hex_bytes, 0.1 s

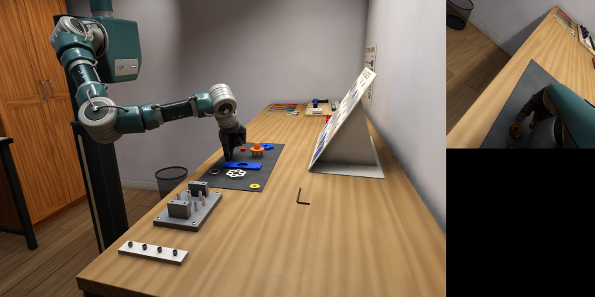R 3 300 898, -1 100 1, 28 0 96, 17, tips 15 24 124, 15 70 125, 7 43 74, -10 40 66, -21 39 59. Base. Camera 318, -2 30 96, 100 6 0

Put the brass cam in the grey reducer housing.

800800800800800800E2F80081A8008007E7800800800800800800800800800800800800800
